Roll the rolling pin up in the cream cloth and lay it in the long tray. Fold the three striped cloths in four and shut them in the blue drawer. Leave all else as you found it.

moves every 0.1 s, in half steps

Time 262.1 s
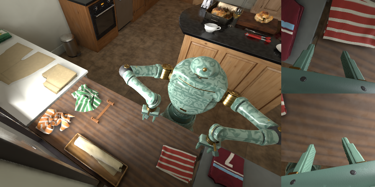C554 R515738363492598485402494517059e474682428 L598738312492599485406497535059e675678315

B500463500
B500459500
B499456499
B499451499
R499498503 B500448500
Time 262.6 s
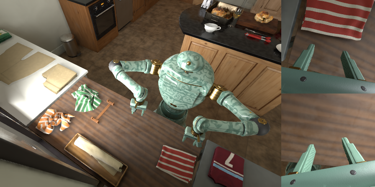C554 R493738376492598484402494517059e455682440 L576738325492599485406497535059e656678326

B500445500
B499441500
L499498503 B499439500
B499436500
B499435499
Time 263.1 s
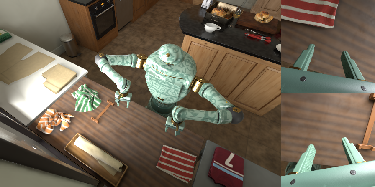C554 R465738393492598484402494517059e428682456 L548738342492599485406497535059e629678342

B499434499
B499433500
B499432500
B499432499
B500431499
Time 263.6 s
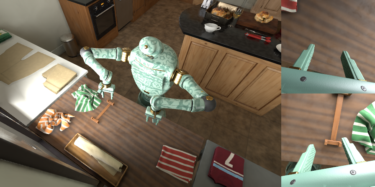C554 R434738412492598484402494518059e397682476 L517738361492599485406497535059e597678361

B500433500
B499433500
B499435500
B499438500
B499439500
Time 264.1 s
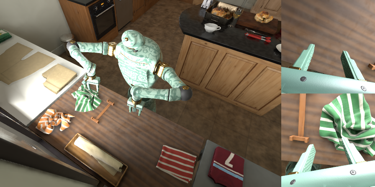C554 R404738430492598484402494518059e367682494 L487738378492599485406497535059e567678379

B499442499
B500444499
B500446500
B499451500
B499455500
